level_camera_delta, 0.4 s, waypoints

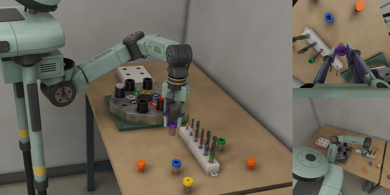R 130 644 1120, 1 100 0, -94 1 34, 30. Base. Camera 787, 2 44 90, 100 -5 0

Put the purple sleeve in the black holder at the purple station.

R431470640500453501470 B500500500
